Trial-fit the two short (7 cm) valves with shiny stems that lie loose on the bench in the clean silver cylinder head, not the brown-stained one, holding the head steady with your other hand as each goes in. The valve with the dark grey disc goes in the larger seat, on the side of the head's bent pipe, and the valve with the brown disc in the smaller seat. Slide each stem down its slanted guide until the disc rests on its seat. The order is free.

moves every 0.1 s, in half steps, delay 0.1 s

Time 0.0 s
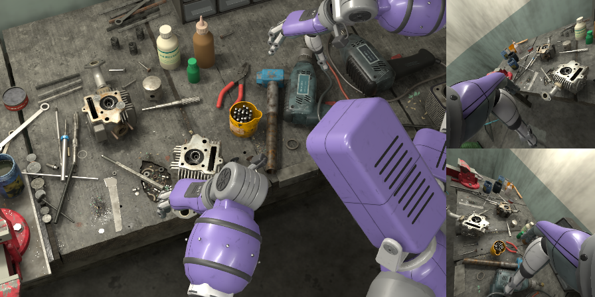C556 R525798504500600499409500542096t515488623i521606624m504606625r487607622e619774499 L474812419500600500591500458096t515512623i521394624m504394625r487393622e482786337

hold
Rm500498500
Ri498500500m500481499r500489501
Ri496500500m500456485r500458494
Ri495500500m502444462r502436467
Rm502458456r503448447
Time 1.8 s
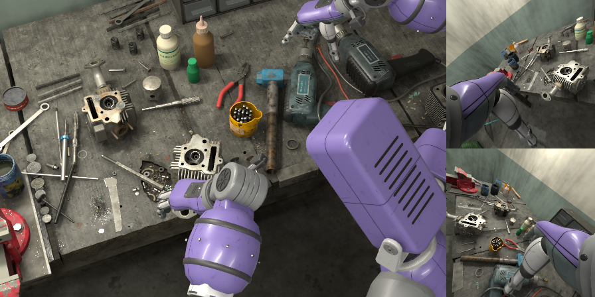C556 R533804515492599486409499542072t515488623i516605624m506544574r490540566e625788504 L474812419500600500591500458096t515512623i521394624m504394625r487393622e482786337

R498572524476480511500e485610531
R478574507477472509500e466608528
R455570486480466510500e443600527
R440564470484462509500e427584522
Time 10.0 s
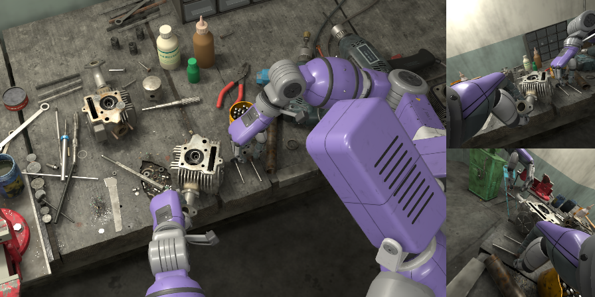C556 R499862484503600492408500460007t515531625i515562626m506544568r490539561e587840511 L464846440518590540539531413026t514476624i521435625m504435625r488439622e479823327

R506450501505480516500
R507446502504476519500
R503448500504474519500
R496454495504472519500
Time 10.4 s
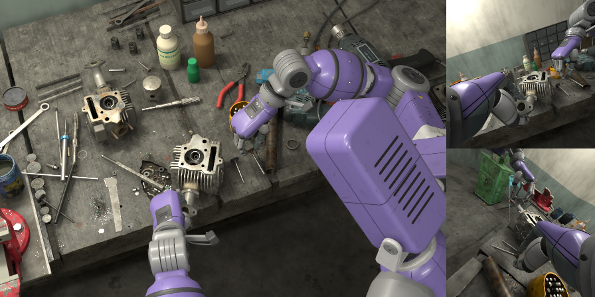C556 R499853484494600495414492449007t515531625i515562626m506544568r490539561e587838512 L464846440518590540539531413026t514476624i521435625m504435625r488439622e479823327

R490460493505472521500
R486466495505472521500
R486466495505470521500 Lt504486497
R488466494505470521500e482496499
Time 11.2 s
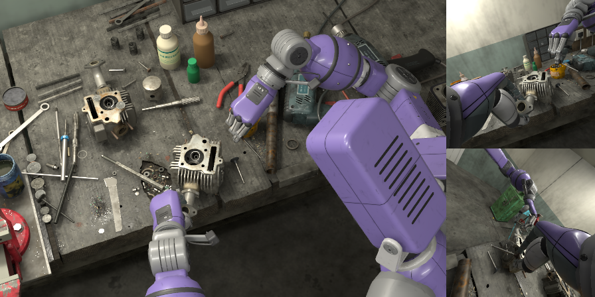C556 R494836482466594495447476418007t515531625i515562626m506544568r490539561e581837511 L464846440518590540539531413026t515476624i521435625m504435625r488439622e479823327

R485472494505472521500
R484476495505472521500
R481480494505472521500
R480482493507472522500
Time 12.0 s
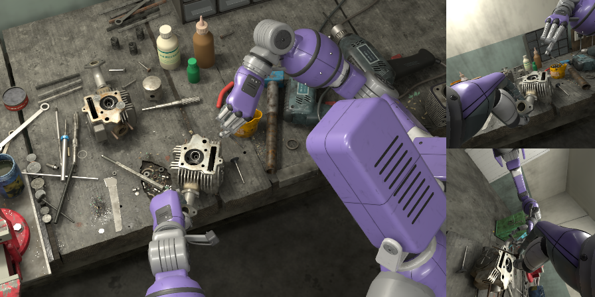C556 R485827479443580483493474404007t515531625i515562626m506544568r490539561e568838507 L464846440518590540539531413026t515476624i521435625m504436625r488439622e479823327

R474500492505472521500
R474502492508472521500
R474502492508472521500
R474502492505470521500
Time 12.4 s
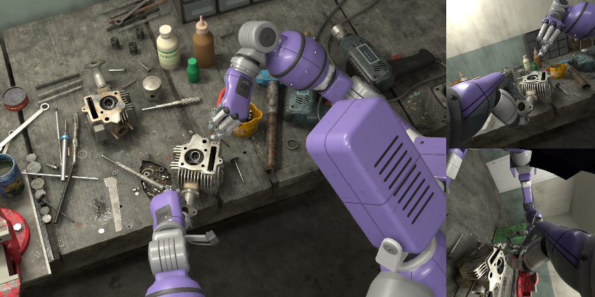C556 R479826477435571473517480404007t515531625i515562626m506544568r490539561e560838504 L464846440518590540539531413026t515476624i521435625m504436625r488439622e479823327

R474502492505472521500
R472502493505472521500
R472502493507472522500
R472502493505472521500
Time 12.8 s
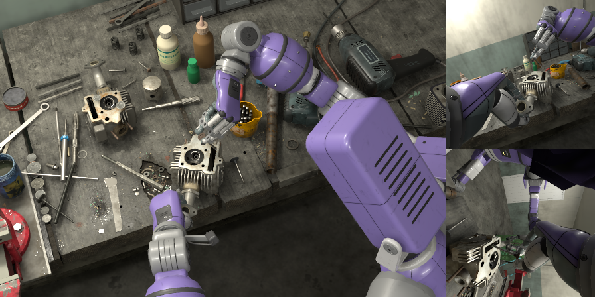C556 R473826475432562461540488409007t515531625i515562626m506544568r490539561e552836500 L464846440518590540539531413026t515476624i521435625m504435625r488439622e479823327

R472502493507474520500
R471502491508472521500
R474500492505474521500
R484500495504484512500
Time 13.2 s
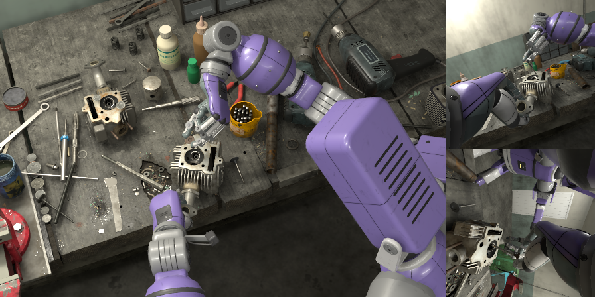C556 R467826473432553450559500419007t515531625i515562626m506544568r490539561e544831495 L464846440518590540539531413026t515476624i521435625m504436625r488439622e479823327

hold
hold
hold
R500510500500500500500
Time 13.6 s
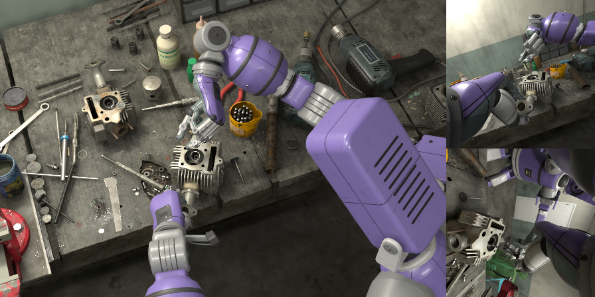C556 R465826472433550446565505424007t515531625i515562626m506544568r490539561e541828493 L464846440518590540539531413026t515476624i521435625m504436625r488439622e479823327

R502520499
R504524502
R505520504
R505522506
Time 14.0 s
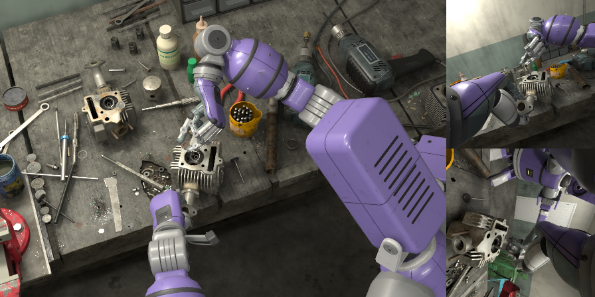C556 R466829472433550446565505424007t515531625i515562626m506544568r490539561e542831493 L464846440518590540539531413026t515476624i521435625m504436625r488439622e479823327

R505520506
R504516505
R502510503
hold
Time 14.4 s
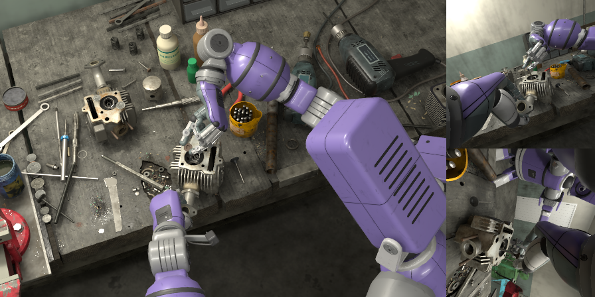C556 R466834473433550446565505424007t515531625i515562626m506544568r490539561e543833493 L464846440518590540539531413026t515476624i521435625m504436625r488439622e479823327

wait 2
R500500500
R500502500
R498502501
R500502503
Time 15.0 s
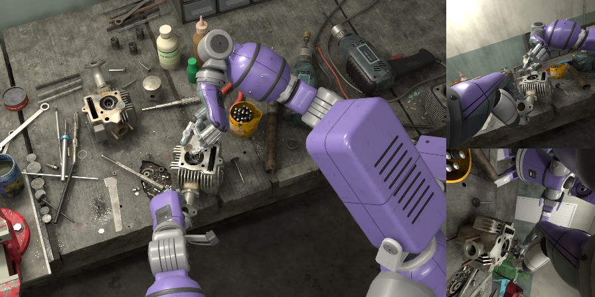C556 R467834473433550446565505424007t515531625i515562626m506544568r490539561e543834493 L464846440518590540539531413026t515476624i521435625m504436625r488439622e479823327

R500500503
hold
hold
hold
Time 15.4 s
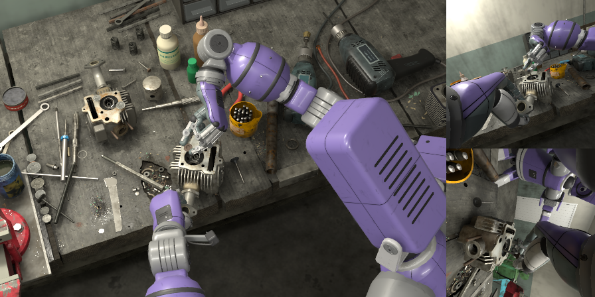C556 R466835474433550446565505424007t515531625i515562626m506544568r490539561e543833493 L464846440518590540539531413026t515476624i521435625m504436625r488439622e479823327

R505500494508496507500
R510502490514494512500
R513506490518492514500e517508513
R510508493517492513500
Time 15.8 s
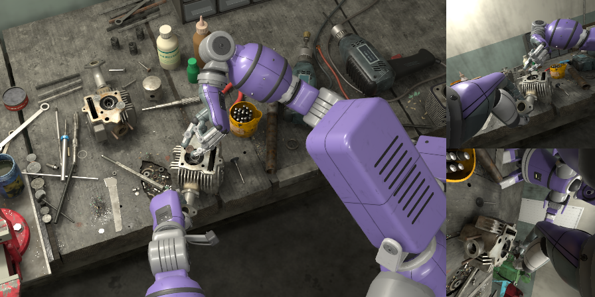C556 R467835472432550447566513427007t515531625i515562626m506544568r490539561e544835494 L464846440518590540539531413026t515476624i521435625m504436625r488439622e479823327

R506508495513494510500
R506508498508496507500
R504510502
R502512506
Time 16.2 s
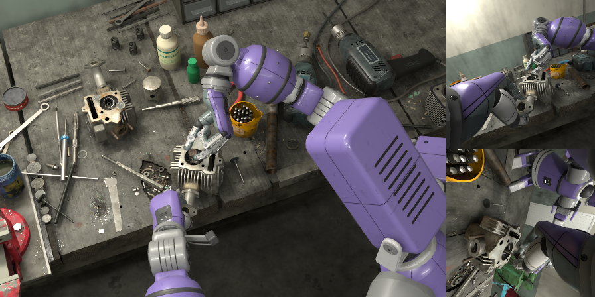C556 R469837472430550449568524431007t515531625i515562626m506544568r490539561e546836496 L464846440518590540539531413026t515476624i521435625m504436625r488439622e479823327

R500514507
R502514506
hold
R501502502
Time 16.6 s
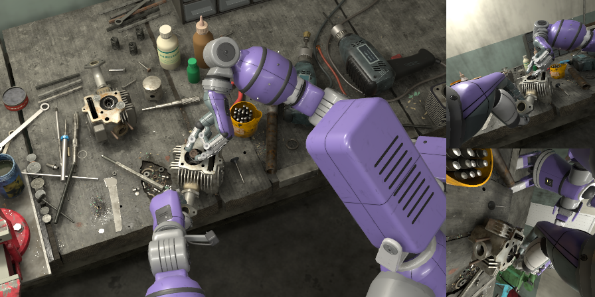C556 R469840473430550449568524431007t515531625i515562626m506544568r490539561e547837496 L464846440518590540539531413026t515476624i521435625m504436625r488439622e479823327

hold
R500500500
Rt500503499i500497499r500499500
Rt500501500i500499500
Rt500499500i500501500r500501500
Rt500499500i500502500r500501500
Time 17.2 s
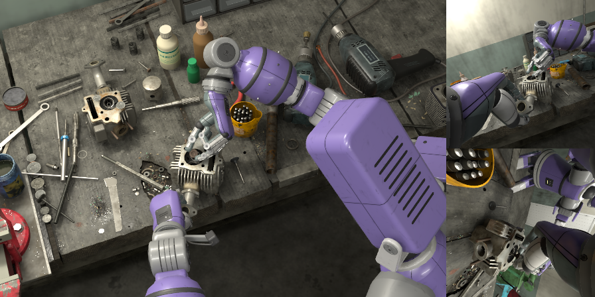C556 R469840473430550449568524431007t515531625i515562626m506544568r490538561e547837496 L464846440518590540539531413026t515476624i521435625m504436625r488439622e479823327

Rt500498500i500502500
Rt500497500i499503500
Rt500496500i499504500m500500502r500500501
Rt501498500i500503500r500500503
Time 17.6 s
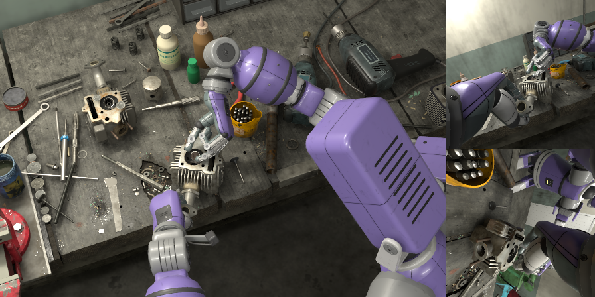C556 R469840473430550449568524431010t515529625i515564626m506544568r490539561e547837496 L464846440518590540539531413026t515476624i521435625m504436625r488439622e479823327

Rm500500502r500500504
Rm500500502r500501503
Ri500500499m500500502r500501502
Rt500501499m500500502
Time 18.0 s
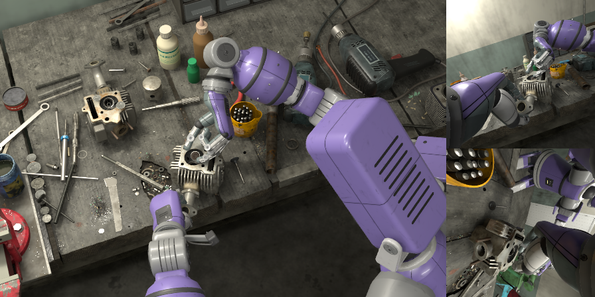C556 R469840473430550449568524431014t515527625i515567626m506544571r490540565e547837496 L464846440518590540539531413026t515476624i521435625m504436625r488439622e479823327

Rm500500502
hold
Rm500500502
R501498502t500497500i500502500
R503486500499504498500
R507476502496508495500
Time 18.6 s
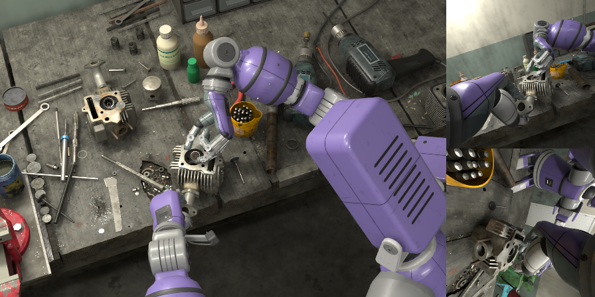C556 R469839473430550449568523430014t515527624i515567625m507544574r490540566e547837496 L464846440518590540539531413026t515476624i521435625m504436625r488439622e479823327

R514482505493516488500
R518494507489524481500
R520502507485528479500
R522502509485528479500
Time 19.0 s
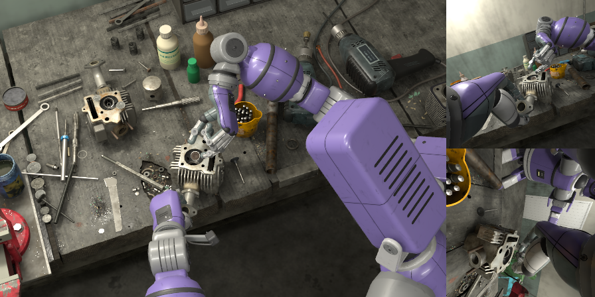C556 R472836474429554455560513421016t515525624i515568625m507544574r490540566e550838498 L464846440518590540539531413026t515476624i521435625m504436625r488439622e479823327

R523502511486528478500
R522502509486528478500
R522504509483528477500e537514517
R522502509485528479500
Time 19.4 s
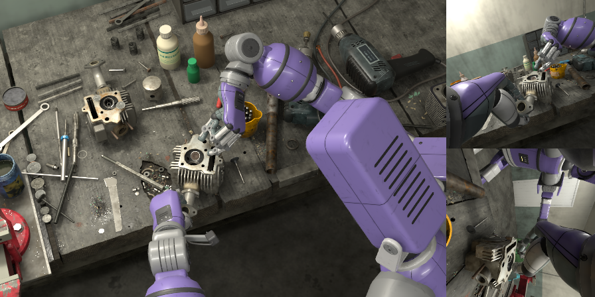C556 R476837476430561464542495409016t515525624i515568625m507544574r490540566e557842501 L464846440518590540539531413026t515476624i521435625m504436625r488439622e479823327

R522502509485528479500
R522502509485528479500
R520504510486528478500
R520504510486528478500
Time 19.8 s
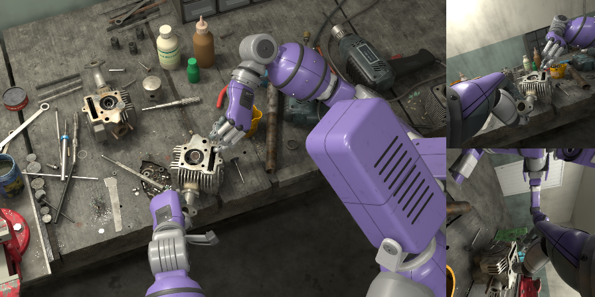C556 R481838479433569471521480404016t515525624i515568625m507544574r490540566e565845504 L464846440518590540539531413026t515476624i521435625m504435625r488439622e479824327

R520504510485528479500
R520502510485528479500
R520504510483528477500
R520504510483528478500
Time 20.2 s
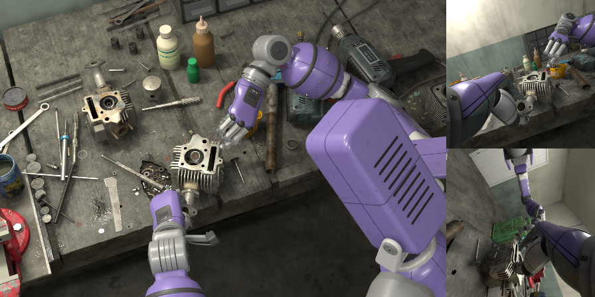C556 R485839481440576477496468405016t515525624i515568625m507544574r490540566e573846506 L464846440518590540539531413026t515476624i521435625m504435625r488439622e479824327

R520502510486528478500
R521502512486528478500
R521502512485528479500
R520504510485528479500e540488510
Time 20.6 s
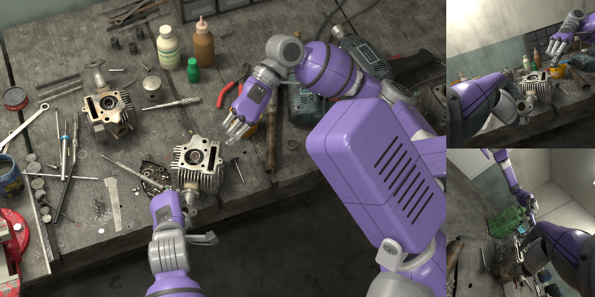C556 R490840483449583479471460413016t515525624i515568625m507544574r490540566e580846508 L464846440518590540539531413026t515476624i521435625m504435625r488439622e479824327

R520504510486528478500e538484511
R518504511486528478500e534484509
R518504511486528478500
R517506510485528479500
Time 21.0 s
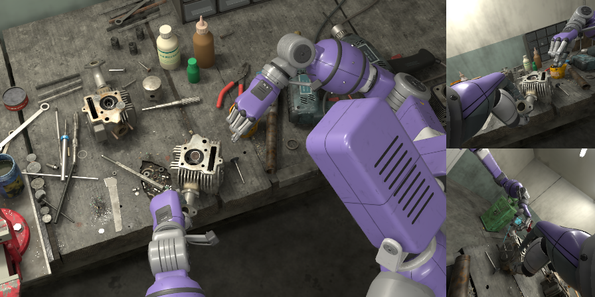C556 R494841486458589480447458426016t515525624i515568625m507544574r490540566e588843510 L464846440518590540539531413026t515476624i521435625m504436625r488439622e479823327

R512512506485528479500
R505520504486528478500
R496532501486528478500
R489540498486528478500
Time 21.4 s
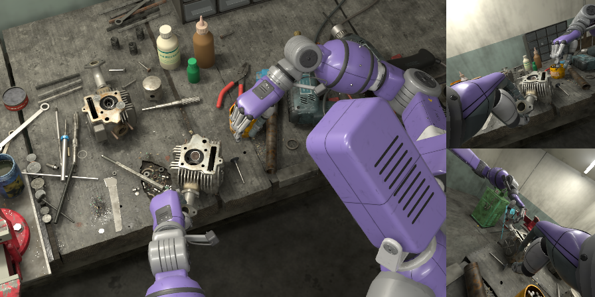C556 R497845487469592478427462443016t515525624i515568625m507544574r490540566e594841511 L464846440518590540539531413026t515476624i521435625m504436625r488439622e479823327

R484546495486530478500
R481546494486528481500
R486530495492516489500
R496512498
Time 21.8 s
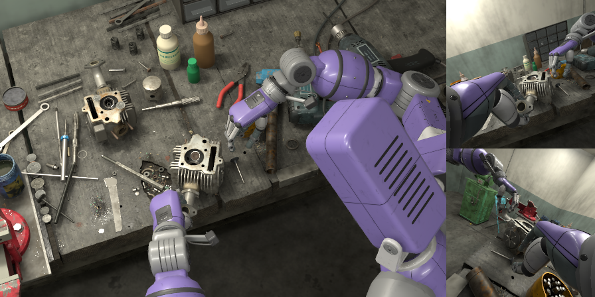C556 R494854486478594473413469463016t515525624i515568625m507544574r490540566e594842511 L464846440518590540539531413026t515476624i521435625m504436625r488439622e479823327

Lt502486497i499507499m501502500
R503498500500500500500
R500500500
R499510498498500507500
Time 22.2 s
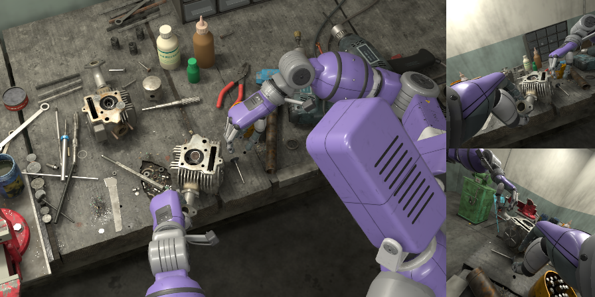C556 R493854485478594473412469463016t515525624i515568625m507544574r490540566e593843510 L464846440518590540539531413026t514476624i521435626m505435626r488439622e479823327

R499520496496498511500
R498522497497498510500
R496520498
R496516498
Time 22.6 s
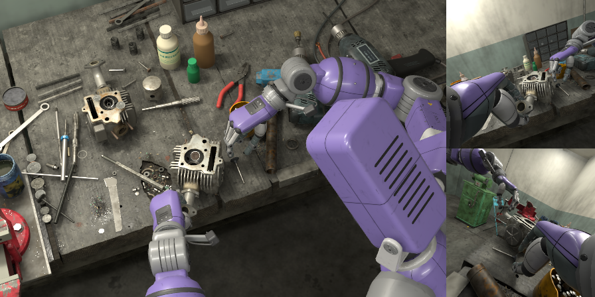C556 R493858485473592471414463463016t515525624i515568625m507544574r490540566e596845510 L464846440518590540539531413026t514476624i521435626m505435626r488439622e479823327

R496516498500502497500
R499512498503510488500 Lt504486497r500501500
R503506498505516479500
R506502498507518475500
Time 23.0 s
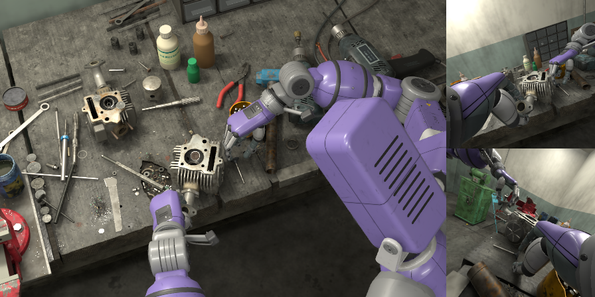C556 R492861484477594474411469467017t515525624i515569625m507544574r490540566e595845509 L464846440518590540539531413026t514476624i521435626m505435626r488439622e479823327

R506504498508518474500
R504506499507520472500i500498500
R504504499507520475500
R503500500505512484500
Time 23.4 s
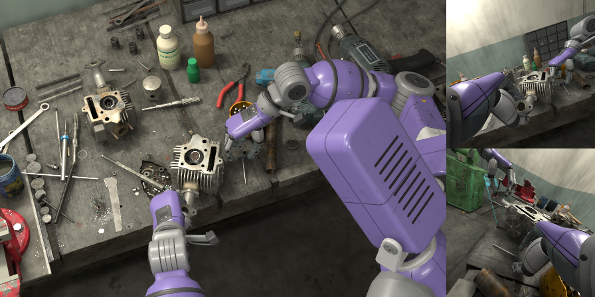C556 R494862484492598480403488479017t515525624i515569625m507544574r490540566e591842511 L464846440518590540539531413026t515476624i521435626m505435626r488440622e479823327

hold
hold
hold
R502502499500508500500t500502500i500498500
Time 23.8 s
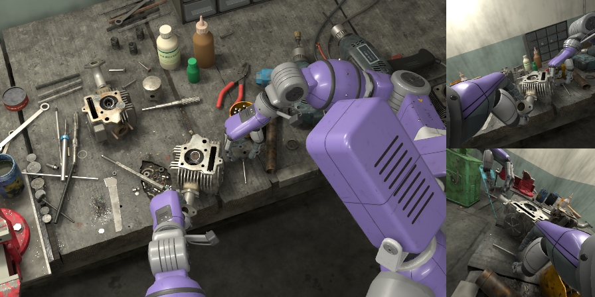C556 R494862484497598482402493482017t515525624i515569625m507544574r490540566e589841511 L464846440518590540539531413026t515476624i521435626m505435626r488440622e479823327

R503502498500516500500t500504500i500496500
R504502499501514502500
Rt500503500i500496500
R500500500t500503500i500496500
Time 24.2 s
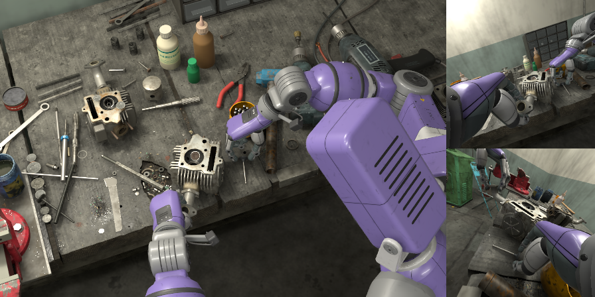C556 R495862484495598483401493490012t515528624i516565625m507544574r490540566e590841511 L464846440518590540539531413026t515476624i521435626m505435626r488440622e479823327

Rt500503500i500496500
Rt500499500i500498500
Rt500503499i500496499m500500499r500500499
Rm500500497r500500497 Lt505486497m499502499
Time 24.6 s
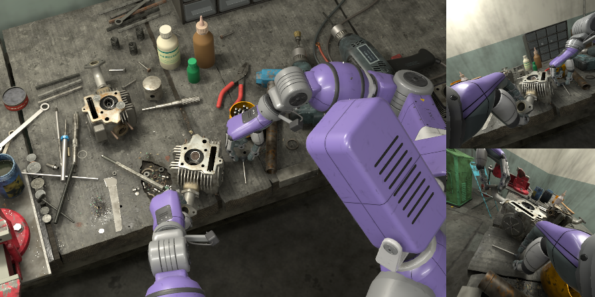C556 R495862484495598483401493490010t515529624i515563626m507544574r490540566e590841511 L464846440518590540539531413026t515476624i521435626m505435626r488440622e479823327

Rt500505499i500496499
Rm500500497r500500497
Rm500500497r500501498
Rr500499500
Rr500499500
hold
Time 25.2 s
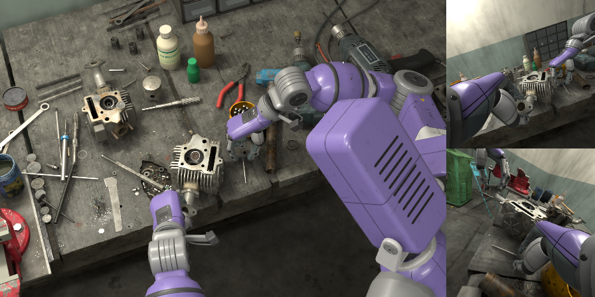C556 R495862484495598483401493490009t515529624i515563625m507544569r490540562e590841511 L464846440518590540539531413026t515476624i521435626m504436626r488440622e479823327

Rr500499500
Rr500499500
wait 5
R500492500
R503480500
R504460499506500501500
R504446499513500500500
